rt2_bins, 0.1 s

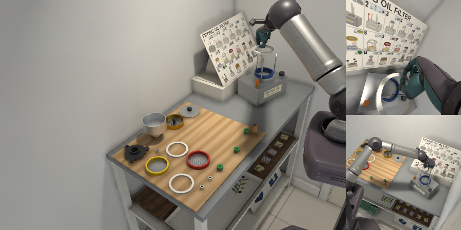R 435 -585 1139, 0 0 -100, 54 -84 0, 0, tips 18 36 106, 19 56 107, 6 45 63, -10 43 56, -22 42 51. Base. Camera 198 854 1769, 39 -71 -59, -90 -42 -8

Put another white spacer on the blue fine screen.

0 126 121 121 127 128 126 255 128 128 128 128 128 128 128 128 128 128 128 128 128 128 128 128 128 128
